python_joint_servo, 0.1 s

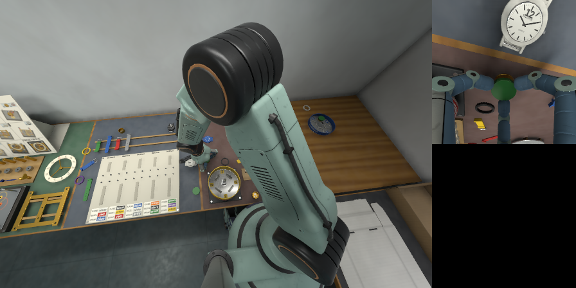R joints -41 36 121 -38 28 89, 304 222 814, 6 -21 -98, 97 -22 11, 32, tips 0 -24 132, 21 12 131, -20 12 132. Torso joints 280. Base. Head -6 63. Camera 35 203 1510, 45 -5 -89, -11 -99 0
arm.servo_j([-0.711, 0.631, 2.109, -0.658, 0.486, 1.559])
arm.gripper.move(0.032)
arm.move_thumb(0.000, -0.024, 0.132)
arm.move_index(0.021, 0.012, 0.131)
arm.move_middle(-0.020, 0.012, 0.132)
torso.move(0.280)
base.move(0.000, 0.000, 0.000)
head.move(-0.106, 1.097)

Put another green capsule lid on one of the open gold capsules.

arm.servo_j([-0.678, 0.618, 2.130, -0.612, 0.432, 1.486])
arm.gripper.move(0.017)
arm.move_thumb(0.000, -0.023, 0.131)
arm.move_index(0.019, 0.010, 0.131)
arm.move_middle(-0.017, 0.010, 0.131)
